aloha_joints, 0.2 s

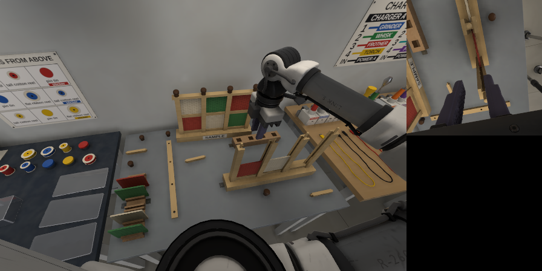R joints 69 103 -77 116 -72 96 -66, 653 -64 1057, 0 0 -100, -90 -43 1, 28. Torso joints 664. Base. Head 14 48. Camera 247 19 1454, 65 16 -74, 24 -97 0
[1.206, 1.805, -1.341, 2.030, -1.258, 1.673, -1.149, 0.25, 0.664, 0.000, 0.000, 0.000, 0.243, 0.837]

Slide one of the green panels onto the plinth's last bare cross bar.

[1.131, 1.829, -1.329, 2.115, -1.220, 1.639, -0.987, 0.25, 0.664, 0.000, 0.000, 0.000, 0.244, 0.837]
